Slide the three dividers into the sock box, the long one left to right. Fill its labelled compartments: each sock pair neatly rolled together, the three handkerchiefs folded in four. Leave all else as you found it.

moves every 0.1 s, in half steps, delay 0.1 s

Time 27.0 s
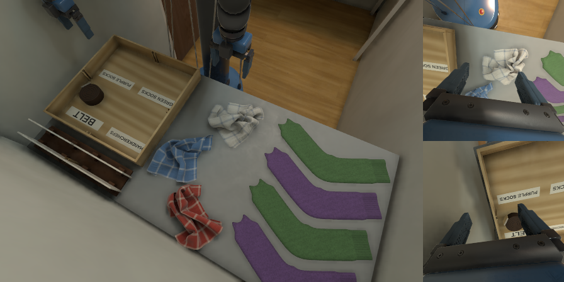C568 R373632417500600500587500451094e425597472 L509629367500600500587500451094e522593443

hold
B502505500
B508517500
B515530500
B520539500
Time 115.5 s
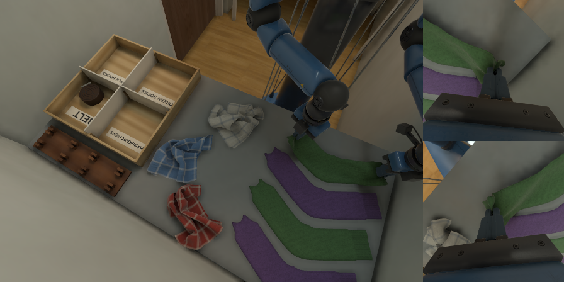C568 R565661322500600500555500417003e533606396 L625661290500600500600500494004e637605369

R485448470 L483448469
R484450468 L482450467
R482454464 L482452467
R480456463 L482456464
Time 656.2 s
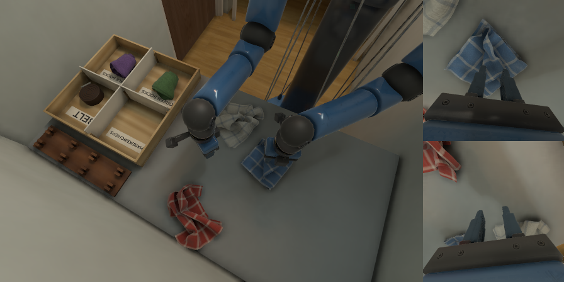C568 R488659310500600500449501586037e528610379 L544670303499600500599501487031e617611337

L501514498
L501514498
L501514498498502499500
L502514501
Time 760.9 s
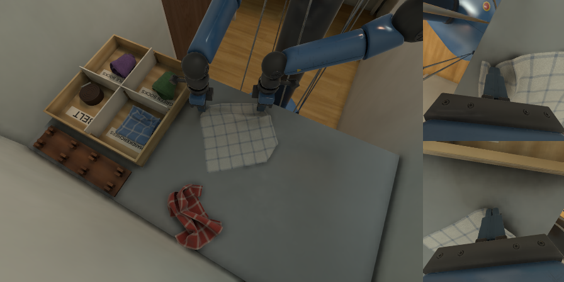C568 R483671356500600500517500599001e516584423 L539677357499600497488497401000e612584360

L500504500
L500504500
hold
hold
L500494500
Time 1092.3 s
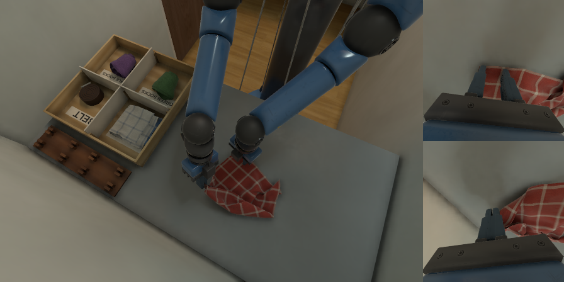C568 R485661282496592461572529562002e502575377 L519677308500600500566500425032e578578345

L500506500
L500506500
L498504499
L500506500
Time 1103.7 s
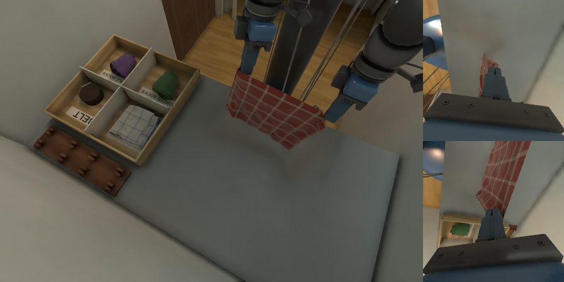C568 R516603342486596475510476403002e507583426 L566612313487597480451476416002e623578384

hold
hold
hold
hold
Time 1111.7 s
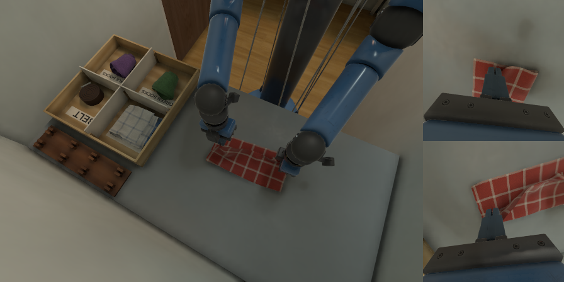C568 R502660318512599494590486458002e507582398 L554674301504600509461510408002e597583353

L500502500497500501500
L500500500496500502517
R500500500 L500500500
L500502500497500501509
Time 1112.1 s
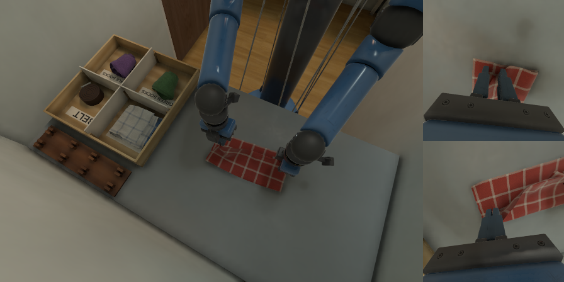C568 R502660318512599494590486458002e507582397 L554674301503600507461507408022e598583353

L500502500497500501500
L500500500497500501500
L500498500497500501500
hold
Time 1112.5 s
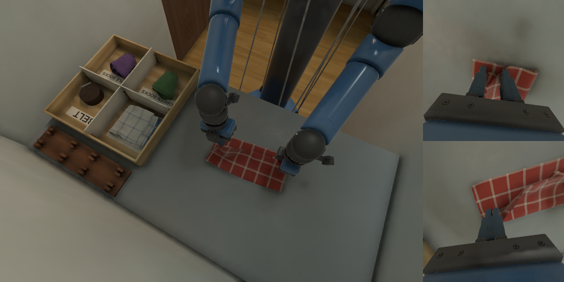C568 R502660317512599494590486458002e507582397 L554674301503600505461505408030e598583354

L500500500
hold
L501498498
L504492498499500502500
R500500500499498497500 L508484498
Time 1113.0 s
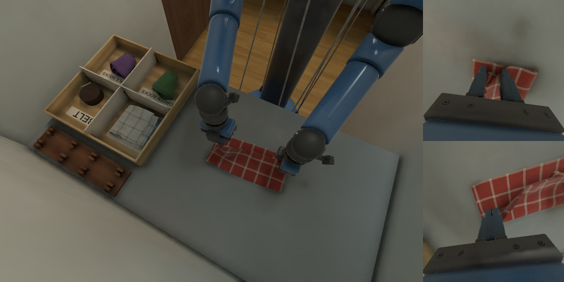C568 R502660317512599494590486458002e507582397 L554674300502600505461505408030e599583355

L509482501
R501498498499500497500 L509482505497498501500
R503500499499500497500 L507480508497490501500
R502500501499500495500 L504478514497482501503
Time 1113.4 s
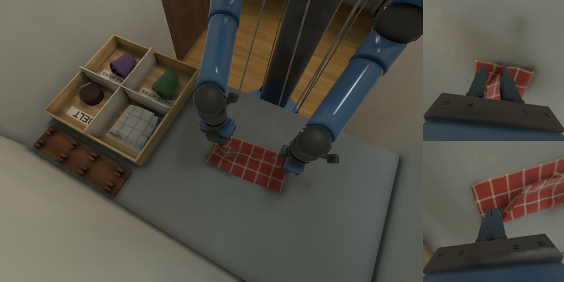C568 R502660317514599494590484458002e507582397 L556670301501600503462503407030e602583358

R500500500499500495500 L502478520497478501500
R498500499498500496500 L500478523497478501500
R499498502498500496500 L500484523497478501500
R499498502498500496500 L499490522497476501500
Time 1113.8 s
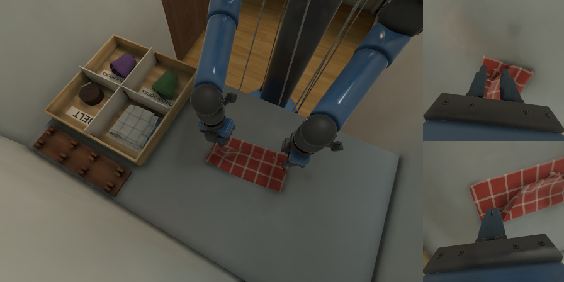C568 R502660317518598492589481459002e507582398 L556665305500600501478501402032e606583363

R500500500498500496500 L493494519499470502500
R500500500499500495500 L493498517499466502500
R500500500499500495500 L490500517500464500500
R500500500498500496500 L487500515500462500500
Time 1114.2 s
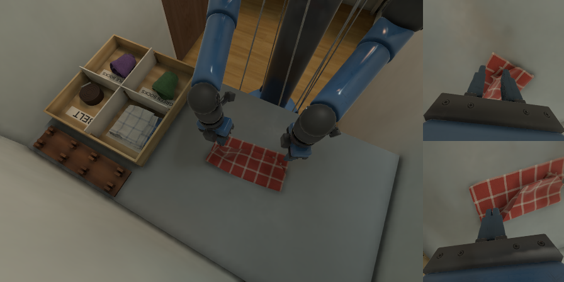C568 R502660317521597491588477459002e506582398 L555664309500600499501499400033e608583365

R500500500498500496500 L486500517499462502500
R500498500499500495500 L485500519499462502500
R500498500499500495500 L485500519500462500500
R499500502498500496500 L482500519502462501500
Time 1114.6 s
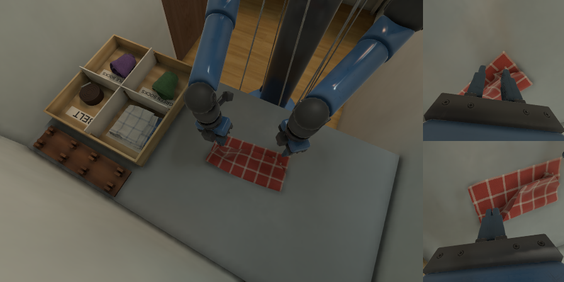C568 R502660317525596490587473459002e506582398 L552665313499600499530499405033e609583365

R499500502498500496500 L479502520501464503500
R500500500499500495500 L477502519499464502500
R500500500499500495500 L476502521500462500500
R500500500498500496500 L475502520500462500500
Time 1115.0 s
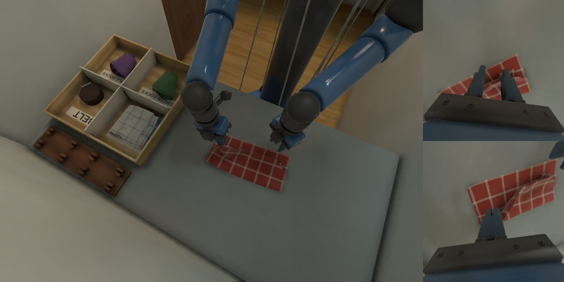C568 R502660318528595488586470460002e506582399 L547665317499600498556499417033e608583364

R502500501496500495500 L472502521499462502500
R502500501497500494500 L472502521499462502500
R499500502499500495500 L469504521502462501500
R499498502498500496500 L466504522502462501500
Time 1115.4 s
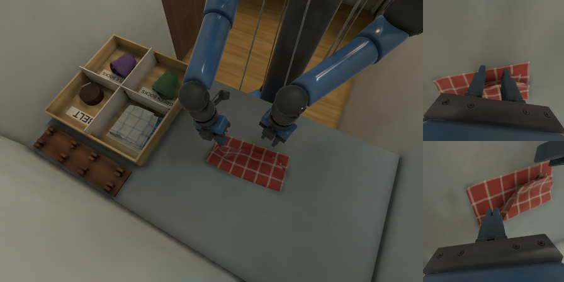C568 R502660318532594486585466460002e505582399 L541666322499600497578499437033e606583362

R500500500498500496500 L466506522499464502500
R500500500499500495500 L467506520499466502500
L481502512502478501500
L494500503
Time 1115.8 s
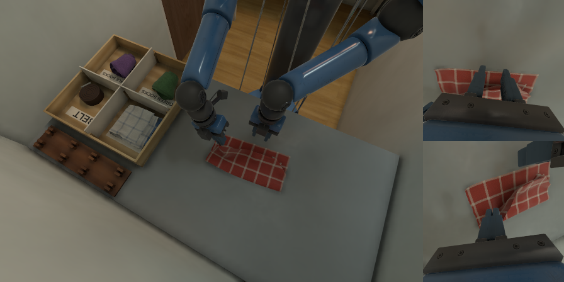C568 R502660318535593485584462461002e505582399 L534667326499600497591500459033e603583360

L500500500
R502500501
hold
hold
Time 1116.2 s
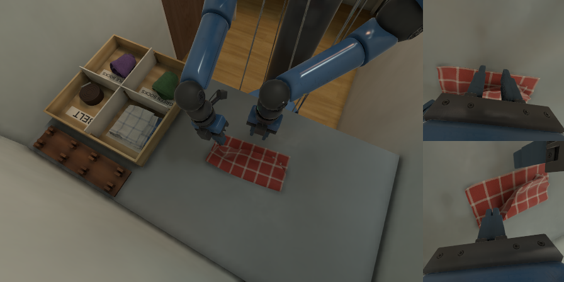C568 R502660318535593485584462461002e505582399 L533667326499600498592500461033e603583360

L495506493
L490514485500498500500
L488516484
L491516488
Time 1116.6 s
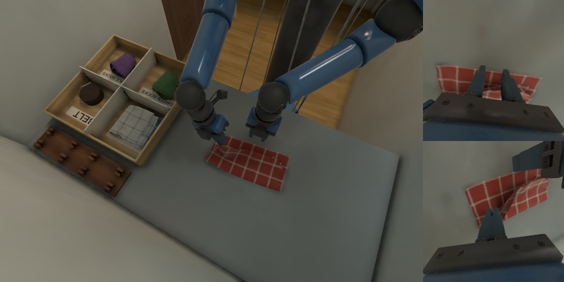C568 R502660318535593485584462461002e505582399 L532669324499600498592500461033e600583359

L493516492497498501500
L496516495
L498516499500498500500
L500516500
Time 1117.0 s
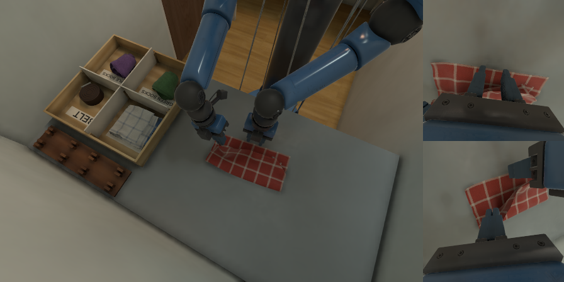C568 R502660318535593485584462461002e505582399 L531673323499600497593500462033e597583357

L500516500
L498516499
L500510500
hold
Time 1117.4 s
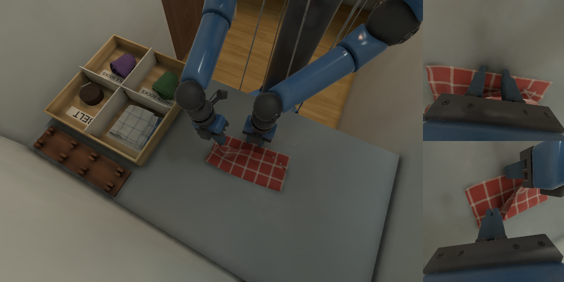C568 R502660318535593485584462461002e505582399 L531676323499600497593500463033e596583357

hold
hold
R500504507
R503510515501498503500
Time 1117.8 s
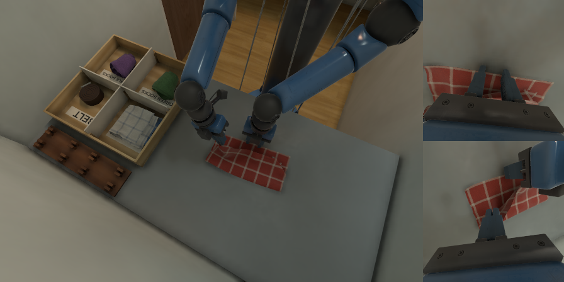C568 R502660318535593485584462461002e505582400 L531676323499600497593500463033e596583357

R503514518
R503514518499498502500
R504514516499498502500
R503512515
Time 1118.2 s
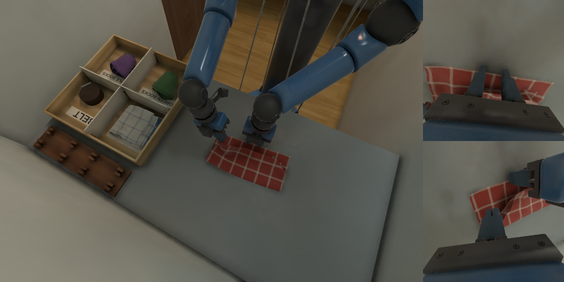C568 R503664322533593486585464462002e506583403 L531676323499600497593500463033e596583357

R503512515
R503512515501498503500
R503512515
R504512514
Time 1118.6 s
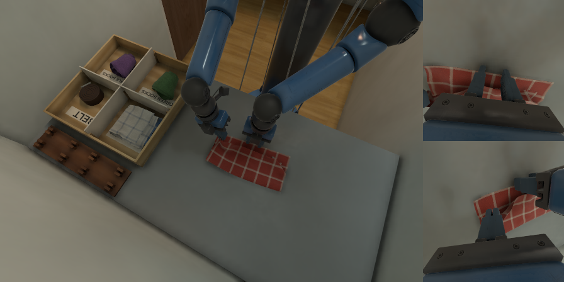C568 R503666326532594486586465463002e507583405 L531676323499600497593500463033e596583357

R504512514
R504512514
R504512514499498502500
R502510513
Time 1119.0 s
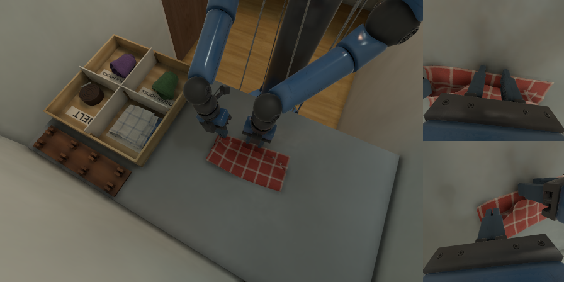C568 R504669329532594486586466463002e508583407 L531676323499600497593500463033e596583357

R500506507
hold
hold
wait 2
R499492497 L502488504500504500500
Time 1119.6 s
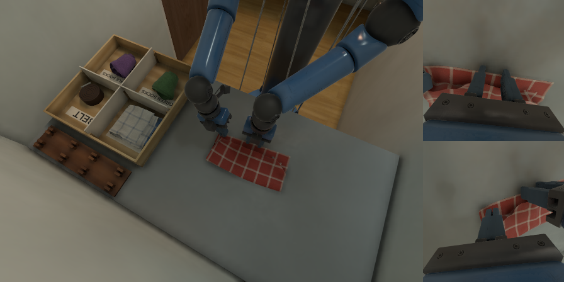C568 R504670330531594486587466464002e508583407 L531676323499600497593500463033e596583357

R498486492 L503476506500508500500
R498484492503500499500 L503472506500510500500
R498486492 L504476505500512500500
R499488490 L503478502500520500500
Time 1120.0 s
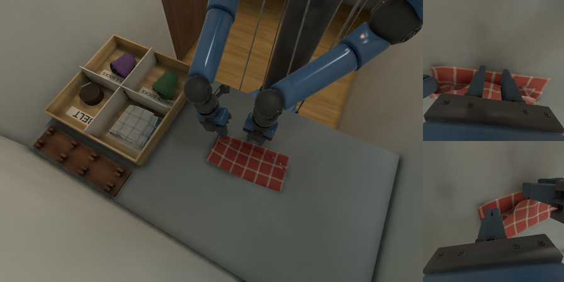C568 R503667328532594487587466463002e507583406 L531672324499600497590500457033e599583358

R499488490 L501478498499526497500
R497488489498502499500 L503480499498530496500
R497488489 L501480498495532497503
R499490490 L504480498495530497500
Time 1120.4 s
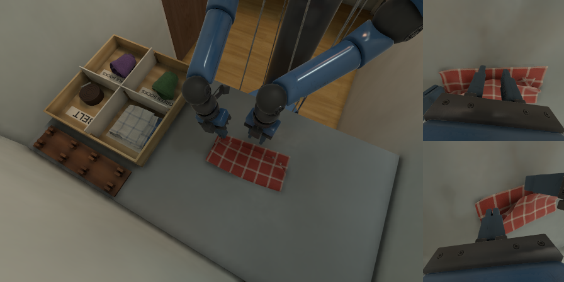C568 R503665326532594486586465463002e507583405 L532667324500600496580498440033e601583359

R499490490501500498500 L504482498498530496500
R499490490 L501484498498530496500
R499492490 L499486497495530497500
R499494490498502499500 L502490497495532497500
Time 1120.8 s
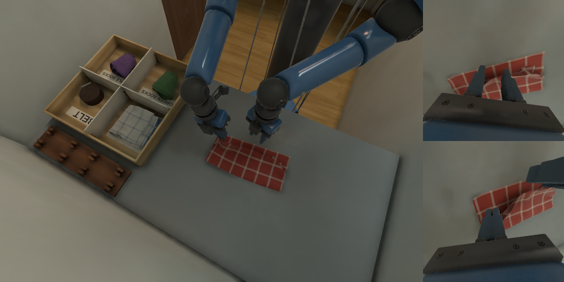C568 R503663323532594487586465462002e507583403 L532663323501600493563494423036e602583360

R498494492 L504494498498532496500
R500494493 L501496498495532497500
R500494493501500498500 L500496496493532500500
R499494495 L500498496492534502500
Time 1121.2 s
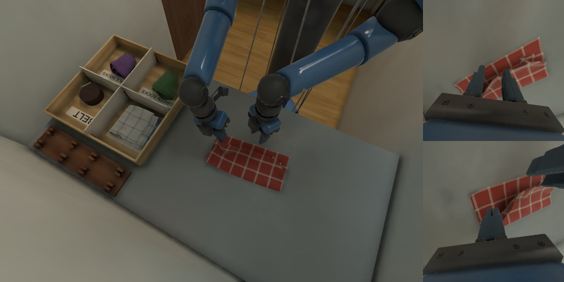C568 R502662322533593486585464462002e506583402 L532662323500599489542490410036e603583361

R499496495 L500500493490534501503
R500496493 L498498492490532501500
R500496493 L496498491491532499500
R500496496501502498500 L496498491491534499500
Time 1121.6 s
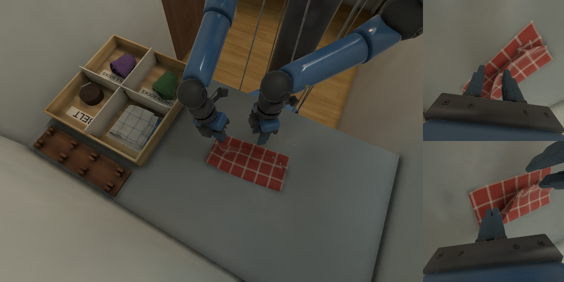C568 R502661320533593486585464462002e506582401 L532662321496598482518484403039e606583362

R499496497 L496498491492534502500
R499496497 L496500491492534502500
R500496496498500499500 L494500490490534501500
L494498490490532501500
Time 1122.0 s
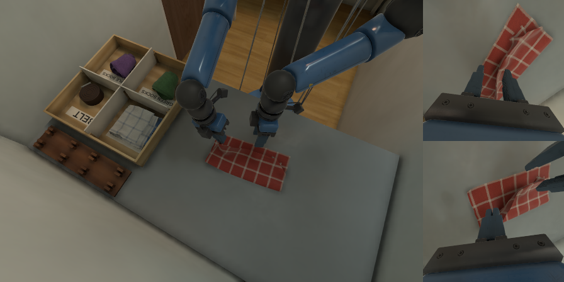C568 R502660319534593486584463461002e505582400 L531661319490597478493477403039e608583363

R499498497 L495498488491532499500
R499498497 L495498488491534499500
R499498497500502500500 L494498490492532502500
L496500495495518501500
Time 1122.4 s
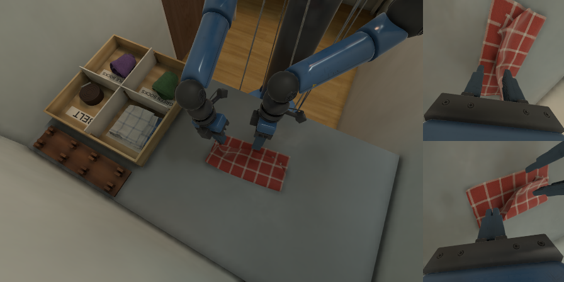C568 R502660319534593486584463461002e505582400 L530661316484595475468471410039e610583363

R500500500
hold
L500498500
hold
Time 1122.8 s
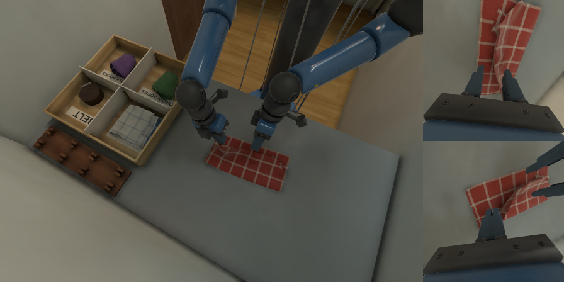C568 R502660318534593486584463460002e505582400 L530661316482595474464469412039e610583364

L499506495503498499500
L495516488506494497500
L493520484509492496500
L494522487509490496497
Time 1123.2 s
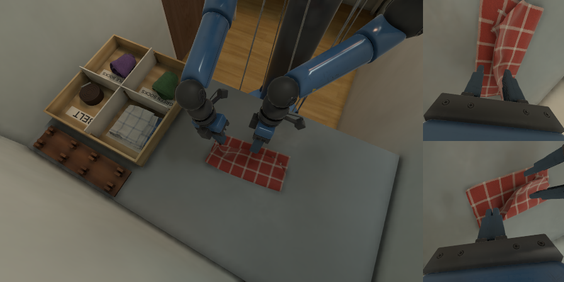C568 R502660318534593486584463460002e505582400 L529664314485596477467473410039e606583362

L494520490507490495500
L499518495507490495500
L501516498
L500516500503498499500
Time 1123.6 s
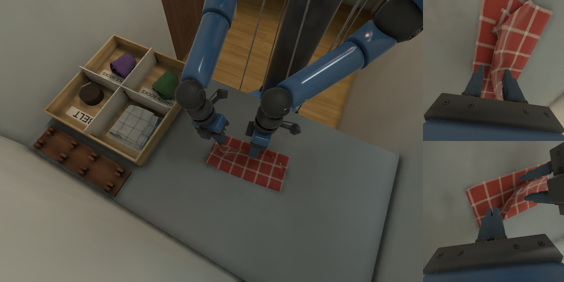C568 R502660318534593486584463460002e505582400 L528668312489598481472479406036e601583359

L500516500
L500516500
L500514500
L500512500
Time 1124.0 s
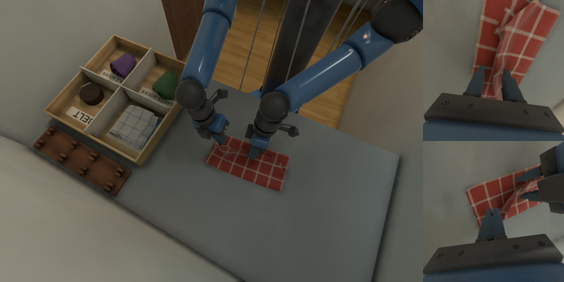C568 R502660318534593486584463460002e505582400 L528672312489598482472480406036e599583358

L500508500
hold
L500500500
hold
L500500500500500500490
hold
L500500500503498499479
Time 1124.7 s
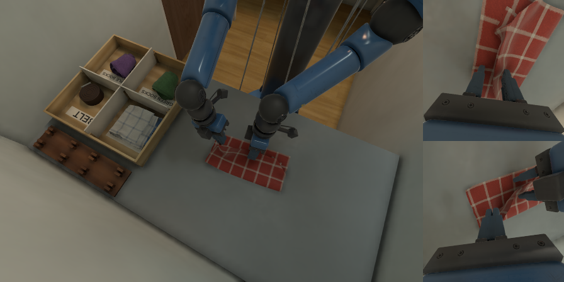C568 R502660318534593486584463460002e505582400 L528673312489598482472480406036e599583358

L500502500
L500502500503500499500
L500500500503500499500
hold
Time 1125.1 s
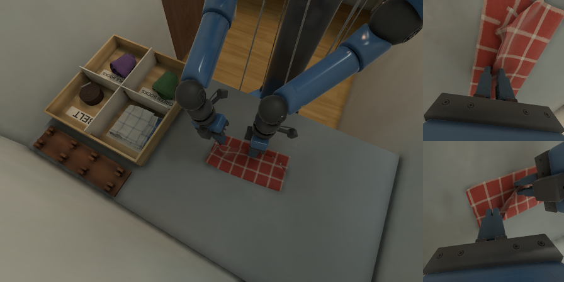C568 R502660318534593486584463460002e505582400 L528674312490598484473482406015e598583357

L500500500
L500500500500500500494
hold
hold
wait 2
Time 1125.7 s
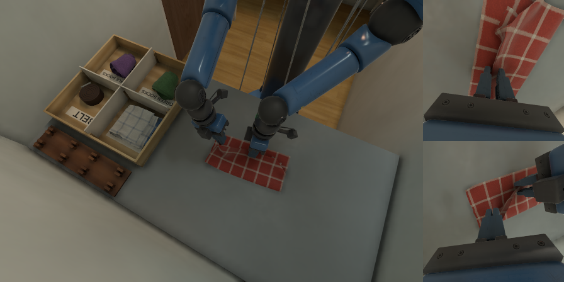C568 R502660318534593486584463460002e505582400 L528674312490598484473482405010e597583357

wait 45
L500500500500500500495
hold
hold
hold
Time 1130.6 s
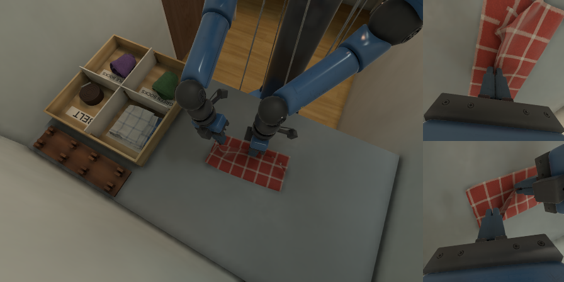C568 R502660318534593486584463460002e505582400 L528674312490598484473482405002e597583357

hold
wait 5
R503504506504498498500 L501496503511502497500
R505508512509498496500 L501492503522504494500
R505512512512498495500 L501492503525504493500
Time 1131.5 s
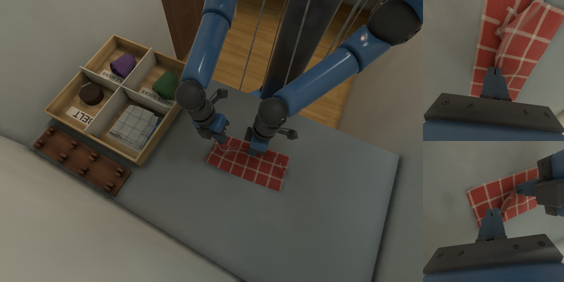C568 R502661320536593489584463460002e505582399 L528673312492599492471490405002e595583356

R505512512512498495500 L501494503525504493500
R505512515511498497500 L501494503525502493500
R504514516511498497500 L501496505525502493500
R506514517512498495500 L503498506525504493500
